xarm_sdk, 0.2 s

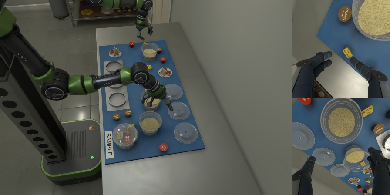R 602 -240 150, 11 13 -99, -85 53 -2, 126, tips 0 -75 146, 12 74 147, -12 74 147. L 660 406 96, 30 13 -95, -81 -49 -32, 45, tips 0 32 145, 12 -31 147, -12 -31 147. Base. Camera 425 -848 985, 12 61 -78, 98 -17 2
right.set_servo_cartesian([602.4, -240.5, 149.5, -178.8, 9.8, -122.1])
right.set_gripper_position(850)
right.move_thumb(0.0, -74.9, 145.6)
right.move_index(11.5, 73.7, 146.7)
right.move_middle(-11.5, 73.7, 146.7)
left.set_servo_cartesian([659.9, 406.1, 95.7, -161.2, -2.6, -59.5])
left.set_gripper_position(305)
left.move_thumb(0.0, 31.5, 145.3)
left.move_index(11.5, -30.8, 147.1)
left.move_middle(-11.5, -30.9, 147.1)
base.move(0.0, 0.0, 0.0)

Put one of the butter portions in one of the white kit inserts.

right.set_servo_cartesian([602.4, -240.6, 149.6, -178.8, 9.8, -122.1])
right.move_index(11.5, 73.6, 146.8)
right.move_middle(-11.5, 73.6, 146.8)
left.set_servo_cartesian([660.4, 406.8, 95.5, -163.5, -7.1, -38.3])
left.set_gripper_position(303)
left.move_thumb(0.0, 31.2, 145.4)
left.move_index(11.5, -31.5, 146.9)
left.move_middle(-11.5, -31.5, 146.9)
base.move(0.2, -0.1, 0.0)
